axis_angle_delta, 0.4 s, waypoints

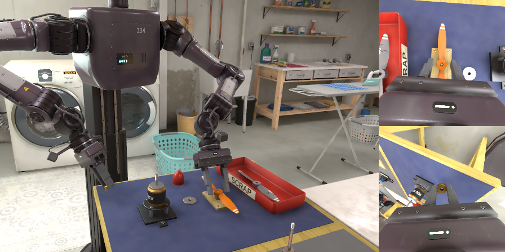R 342 -232 926, 48 27 -84, -88 7 -47, 25. L 543 27 899, 52 -21 -83, -39 -92 -1, 44. Camera 1066 -602 1366, -69 66 -31, 68 73 3

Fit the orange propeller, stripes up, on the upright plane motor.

right position: 0.0 0.0 0.0; gripper: 0.0
left position: 0.0 0.0 0.0; gripper: 1.9
